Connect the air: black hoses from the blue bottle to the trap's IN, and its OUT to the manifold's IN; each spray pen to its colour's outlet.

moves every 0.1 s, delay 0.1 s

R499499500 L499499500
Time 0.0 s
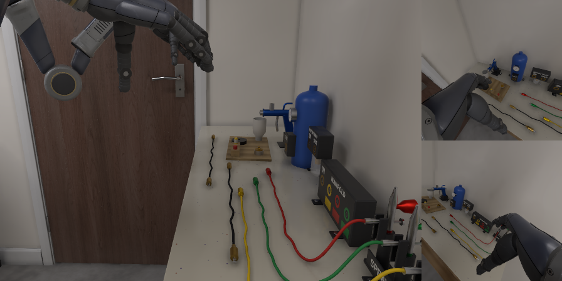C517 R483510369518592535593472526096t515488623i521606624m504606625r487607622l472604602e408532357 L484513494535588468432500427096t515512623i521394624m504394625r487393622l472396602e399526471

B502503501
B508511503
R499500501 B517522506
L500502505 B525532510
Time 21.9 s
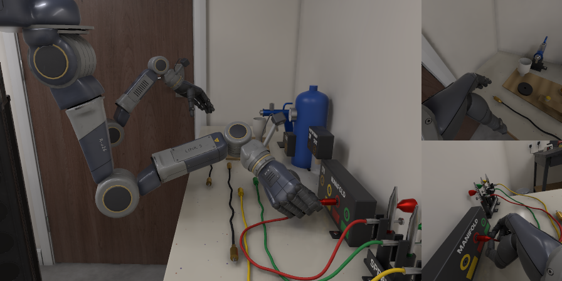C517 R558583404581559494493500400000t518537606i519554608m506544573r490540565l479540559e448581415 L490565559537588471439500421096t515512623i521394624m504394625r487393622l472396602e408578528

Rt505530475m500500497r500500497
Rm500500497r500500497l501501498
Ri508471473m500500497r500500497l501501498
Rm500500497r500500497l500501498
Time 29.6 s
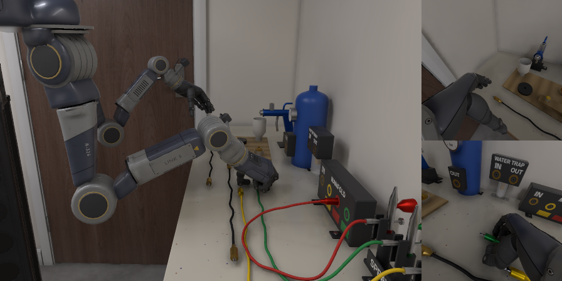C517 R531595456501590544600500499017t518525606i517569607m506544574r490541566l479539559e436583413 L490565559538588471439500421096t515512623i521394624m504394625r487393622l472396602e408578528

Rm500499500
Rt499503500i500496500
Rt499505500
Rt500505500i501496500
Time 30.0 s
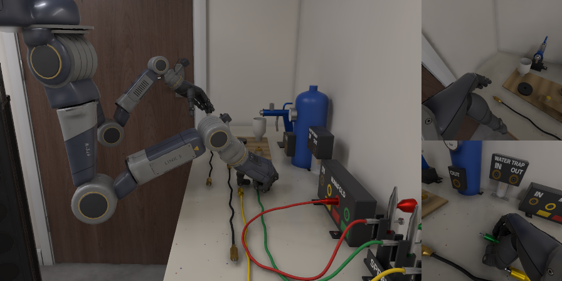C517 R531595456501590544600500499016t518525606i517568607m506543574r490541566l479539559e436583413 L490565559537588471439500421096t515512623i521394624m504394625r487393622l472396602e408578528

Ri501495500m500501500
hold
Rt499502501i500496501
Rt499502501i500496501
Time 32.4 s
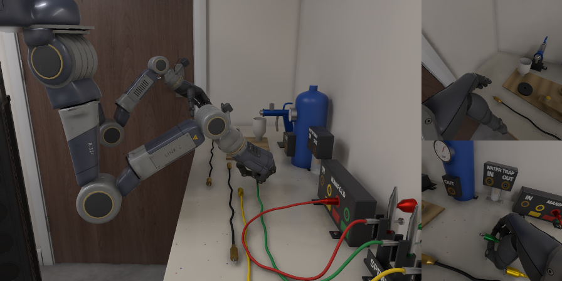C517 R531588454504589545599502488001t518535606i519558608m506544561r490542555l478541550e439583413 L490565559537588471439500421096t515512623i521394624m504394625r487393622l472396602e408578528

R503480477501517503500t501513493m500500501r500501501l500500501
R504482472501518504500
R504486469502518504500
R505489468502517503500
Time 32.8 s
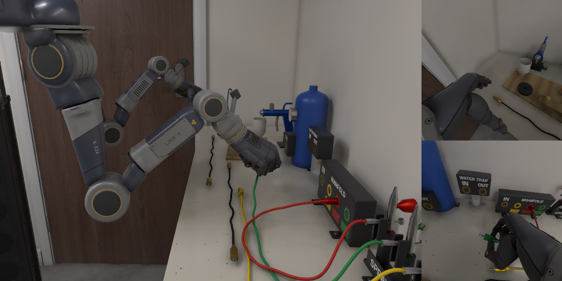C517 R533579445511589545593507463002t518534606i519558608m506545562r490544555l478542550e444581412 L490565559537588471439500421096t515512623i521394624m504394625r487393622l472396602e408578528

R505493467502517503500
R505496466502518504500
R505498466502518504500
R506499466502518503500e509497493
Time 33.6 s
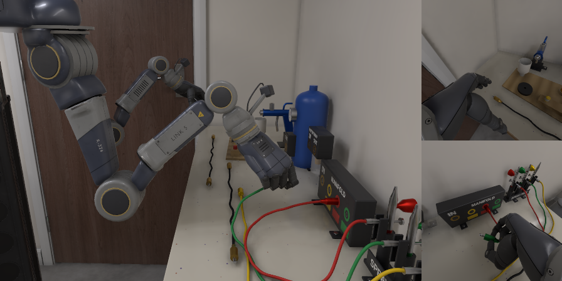C517 R538576417524588542562519424002t518534606i518558608m506545562r490544555l478542550e452579409 L490565559537588471439500421096t515512623i521394624m504394625r487393622l472396602e408578528

R505503467502517503500
R506505467502518504500
R507506471501518504500
R508507477501517503500
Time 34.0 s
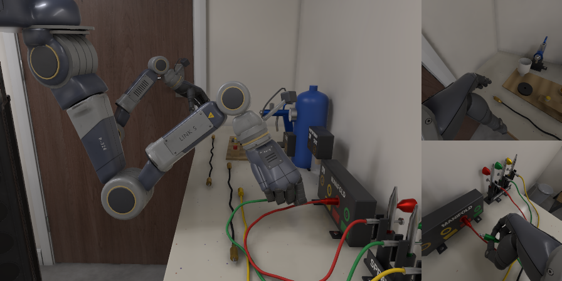C517 R542578400530588536535525410002t518534606i518558608m506545562r490544555l478542550e456577407 L490565559537588471439500421096t515512623i521394624m504394625r487393622l472396602e408578528

R510507485502517503500
R512507491502517503500
R512506495501515503500
R510505499501513502500
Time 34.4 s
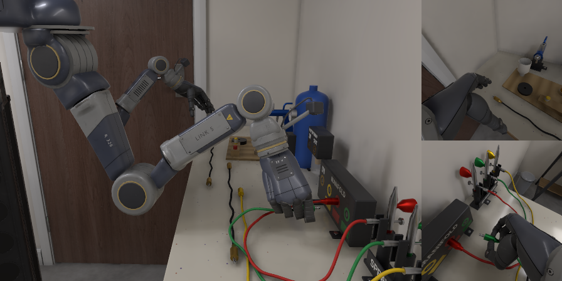C517 R546581393534589531512529405002t518534606i518558608m506545562r490544555l478542550e462574407 L490565559537588471439500421096t515512623i521394624m504394625r487393622l472396602e408578528

R507503500501509501500
R504501500500506501500
R501500500
hold
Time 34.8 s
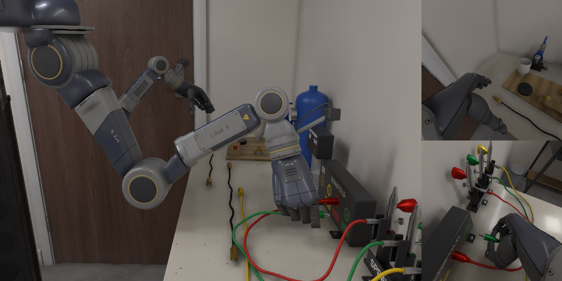C517 R551583392536590526494530405002t518534606i518558608m506545562r490544555l478542550e467571408 L490565559537588471439500421096t515512623i521394624m504394625r487393622l472396602e408578528

hold
hold
R502499500
R505499500501500499500
R509499500
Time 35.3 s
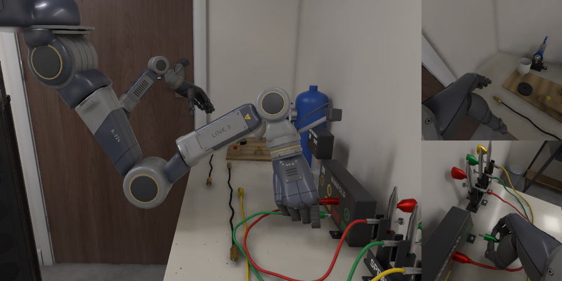C517 R551583392536590525493530405002t518534606i518558608m506545562r490544555l478542550e467571408 L490565559537588471439500421096t515512623i521394624m504394625r487393622l472396602e408578528

R511498501
R511498501500500499500
R510499500
R509499500500499499500
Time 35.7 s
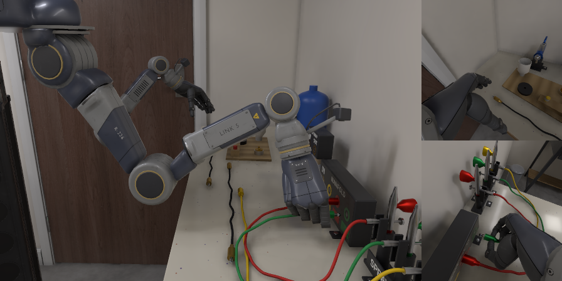C517 R556583392537589526494531405002t518534606i518558608m506545562r490544555l478542550e470569408 L490565559537588471439500421096t515512623i521394624m504394625r487393622l472396602e408578528

R507499500
R504498500
R503498500
Rt502514493i504483489m500500501r500499500
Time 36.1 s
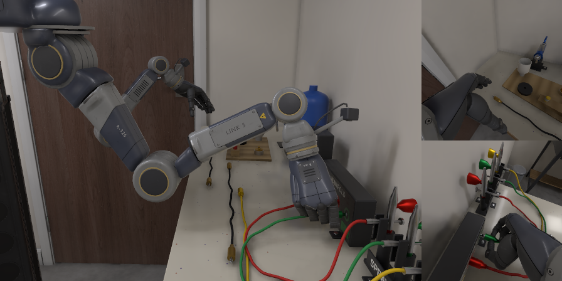C517 R559583392537589527495531405002t518534606i518558608m506545562r490544555l478542550e472567408 L490565559537588471439500421096t515512623i521394624m504394625r487393622l472396602e408578528

Rt503518490i505481486
Rt503521488i505478484
Rt504523486i506476482
Rt504526483i506474479
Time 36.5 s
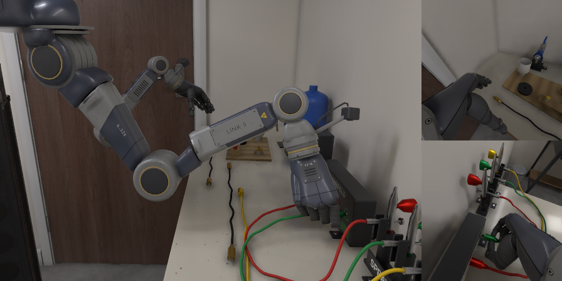C517 R560583392537589527494531405002t517535605i518557607m506545563r490543556l478542550e473567408 L490565559537588471439500421096t515512623i521394624m504394625r487393622l472396602e408578528

Rt505528480i507473476
hold
R503500500
R505499500
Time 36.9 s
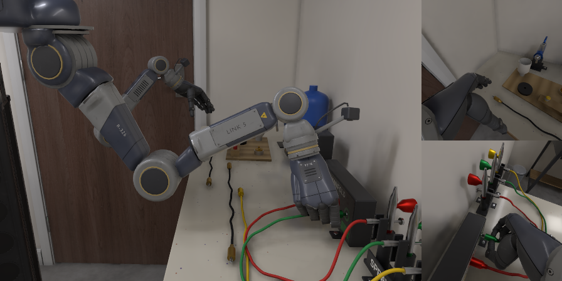C517 R560583392538589527495531405001t517535605i519558607m506545563r490543556l478542550e473567408 L490565559537588471439500421096t515512623i521394624m504394625r487393622l472396602e408578528

R505498500
R504497500
R504497501
R504498502500500499500e503497497
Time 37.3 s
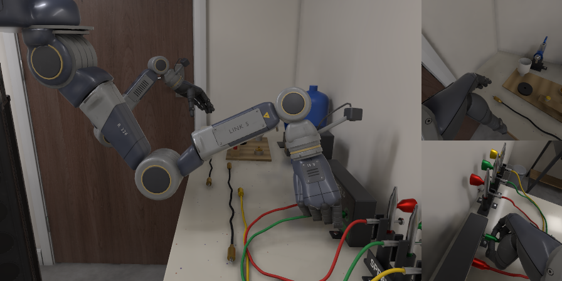C517 R561583392537589527494531405001t517536605i518558607m506545563r490543556l478542550e474566408 L490565559537588471439500421096t515512623i521394624m504394625r487393622l472396602e408578528

R504499502
R504499501
R505499500
R506498500
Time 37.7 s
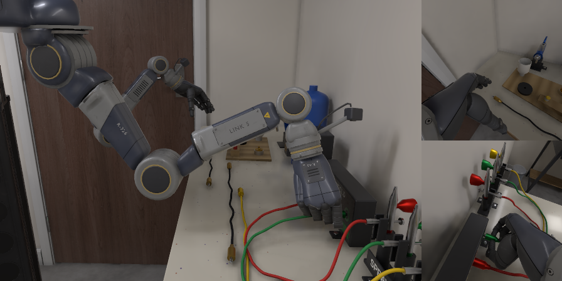C517 R561583392538589526494531405001t517536605i518558607m506545563r490543556l478542550e474566407 L490565559538588471439500421096t515512623i521394624m504394625r487393622l472396602e408578528

R503498500
R500498500
R499499500
hold
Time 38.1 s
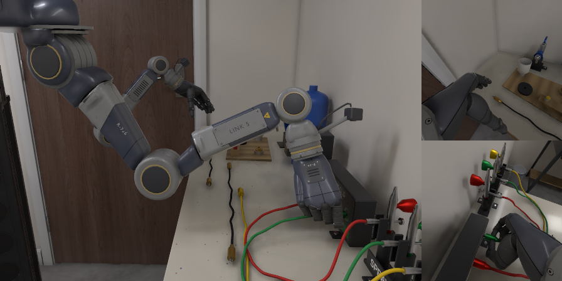C517 R561583392538589526494531405001t516536605i518558607m506545563r490543556l478542550e474566407 L490565559538588471439500421096t515512623i521394624m504394625r487393622l472396602e408578528

R500498500
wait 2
Rt503515492i504483491
Rt499500500i500499500
R500499500500500499500t500499500i500501500
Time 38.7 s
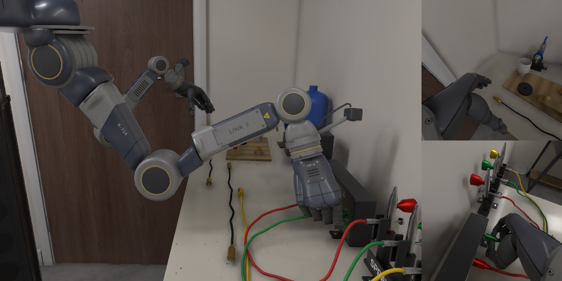C517 R561583392538589527494531405001t517536605i518558607m506545563r490543556l478542550e473566407 L490565559537588471439500421096t515512623i521394624m504394625r487393622l472396602e408578528

R499500500500501497500t500497500i500502499
R496500500500503491500t501496501i500502499
R493501500499505486500t501496500i500502500
R491501501499506483500t500498499i500502500
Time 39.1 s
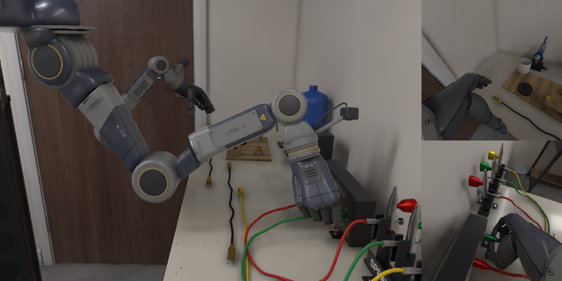C517 R561583392544586526494531405006t517532606i518561607m506545563r490543556l478542550e471568408 L490565559537588471439500421096t515512623i521394624m504394625r487393622l472396602e408578528

R491500502499506483500t500499499m500499504r500499504l501499503
R491500501499506483500t500499500i500501500m500499506
R492501501499505483500i499501500m500500506r500498507l501498505
R495501500499505483500t500500501m500500506l500499502
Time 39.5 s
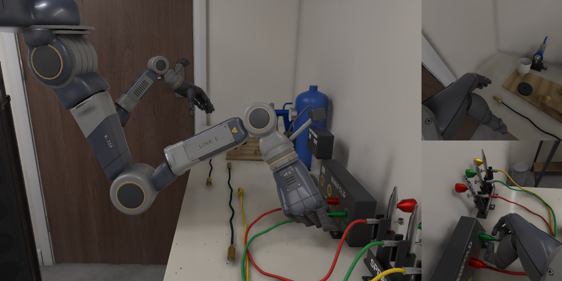C517 R558583392566572519494531405009t517530605i518563607m506544566r490542559l478541553e458576411 L490565559537588471439500421096t515512623i521394624m504394625r487393622l472396602e408578528

R497500500499505484500m500499505r500500504l501498503
R498500500499504490500r500500503l501499503
R499500500m500500502r500500503l501499503
Rr500500503l500500502
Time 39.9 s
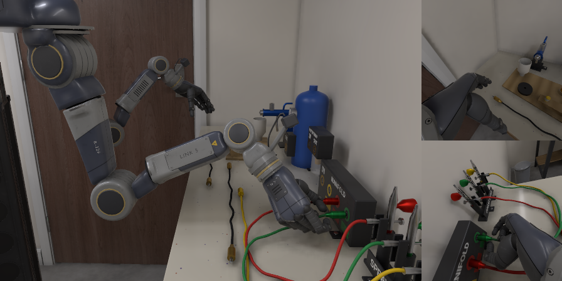C517 R558583392581557514494531405009t517530606i518564607m506543573r490541564l479539557e448581413 L490565559537588471439500421096t515512623i521394624m504394625r487393622l472396602e408578528

Rr500500503
Rl500501501
Rt500501500
Rt500505500i500496500r500500499
R498500499
Ri500496500
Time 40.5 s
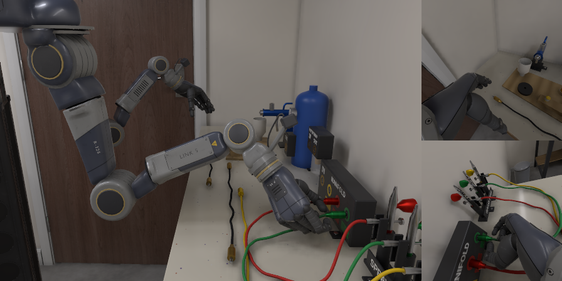C517 R558583392581557513494531405009t517530606i518564607m507544574r490540567l479539559e448581413 L490565559537588471439500421096t515512623i521394624m504394625r487393622l472396602e408578528

Ri500496500
R499500500t500501500i500496500
Rt500502500i500495500
Rt500502500i500495500
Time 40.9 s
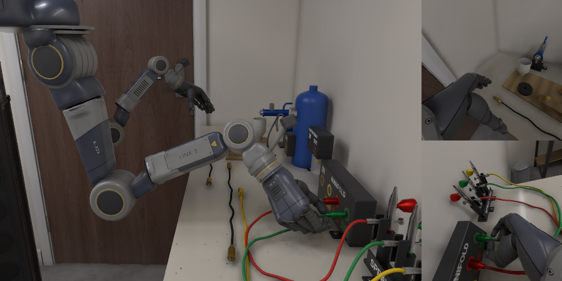C517 R558583392581557513494531405001t517535606i518558608m507544574r490540566l479539559e447581413 L490565559537588471439500421096t515512623i521394624m504394625r487393622l472396602e408578528

Rt500503500i500495500
Rt500499499i500499499
R500500500t502513492i503487492m500500499r500500498l500500499
Rt504524483i506478482m500500497r500500497l500500497
R500499500t505530477i507474476m500500497r500500497
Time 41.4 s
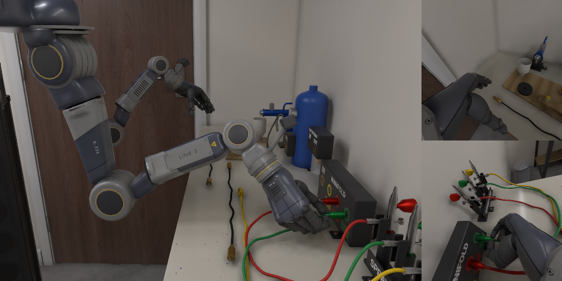C517 R557583392581557513493531405000t517536606i519555608m507544574r490540566l479539559e447581413 L490565559537588471439500421096t515512623i521394624m504394625r487393622l472396602e408578528

Rt505530476m500500497r500500497l501500497
Ri507473475m500500497r500500497
Ri508472474m500500497r500500497l501501498
Rt506529475i508471474m500500497r500500497l500500498
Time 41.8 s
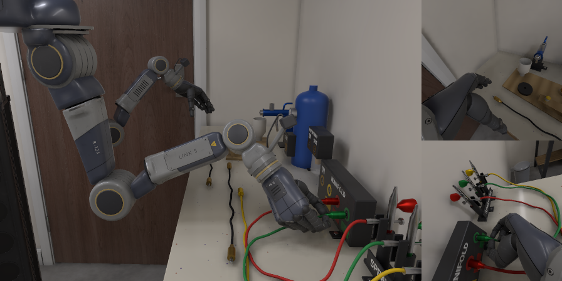C517 R557583392581557513494531405000t517538606i519555608m507544570r490540562l479540556e447581413 L490565559537588471439500421096t515512623i521394624m504394625r487393622l472396602e408578528

hold
Rt506529475m500500497r500501497l500500498
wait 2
Rm500501498r499501499l500501499
R501499499
R502498500
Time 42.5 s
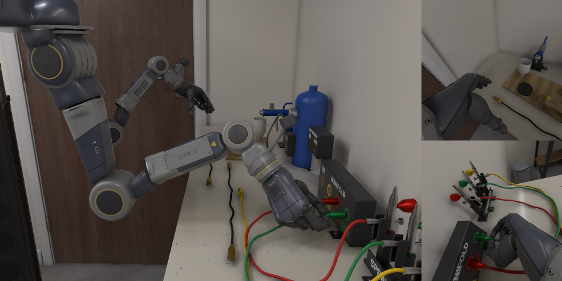C517 R557583392581557513494531405000t517538606i519555608m507544564r490541557l479541552e447581413 L490565559537588471439500421096t515512623i521394624m504394625r487393622l472396602e408578528

R504497500r500501499l500501499
R505496500
R506497500
hold
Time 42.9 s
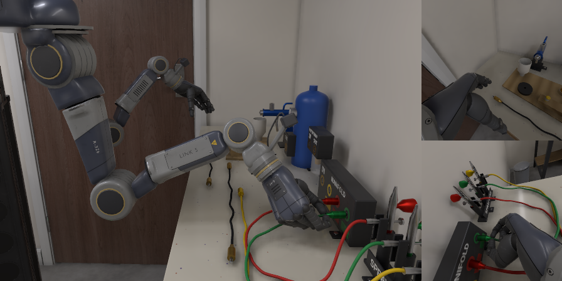C517 R557583392581557513493531405000t517539606i518556608m507545563r490542556l478542551e448580413 L490565559538588471439500421096t515512623i521394624m504394625r487393622l472396602e408578528

hold
R508497502
R510497502
R510497502
hold
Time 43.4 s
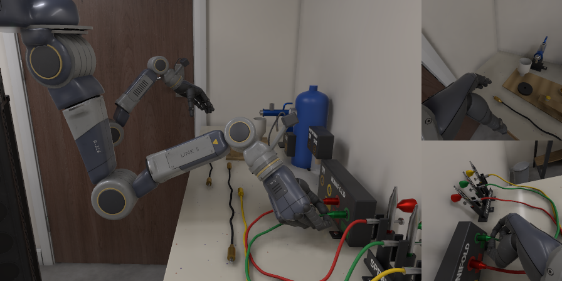C517 R558582392581557513493531405000t517539606i518557608m507545563r490542556l478542551e449580413 L490565559538588471439500421096t515512623i521394624m504394625r487393622l472396602e408578528

hold
R511497503
R513496503
R512497503
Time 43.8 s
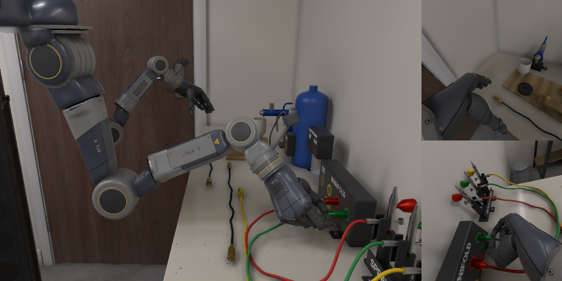C517 R559582392581558512492531405000t517540605i518557608m507545563r490542556l478542551e449580413 L490565559538588471439500421096t515512623i521394624m504394625r487393622l472396602e408578528

R510496502
R510496502500498499500
hold
hold
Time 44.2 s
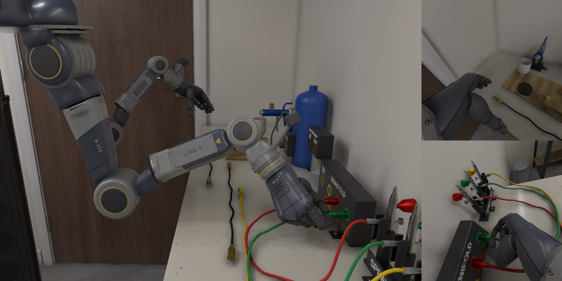C517 R559582393581558513492531405000t517540605i518558608m507545563r490542556l478542551e450580413 L490565559538588471439500421096t515512623i521394624m504394625r487393622l472396602e408578528

R504498500
R500499499
R499499499
hold
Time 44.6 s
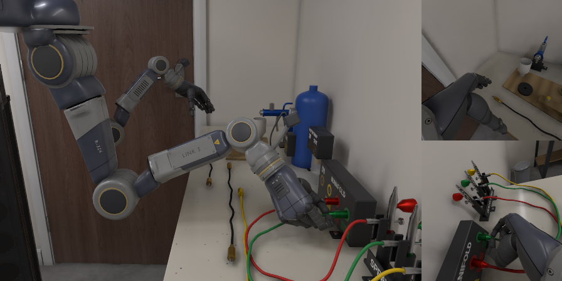C517 R559582392581557513493531405000t517540606i518558608m507545563r490542556l478542551e449580413 L490565559537588471439500421096t515512623i521394624m504394625r487393622l472396602e408578528

hold
R500499500t506527477i507470477r500501500
Rt504520485i505477483m500500502r500500502l500499501
R499498500t501502496i501495495m500499507r500498506l501498505
R498495500t501487501i499510499m499500508l500499505
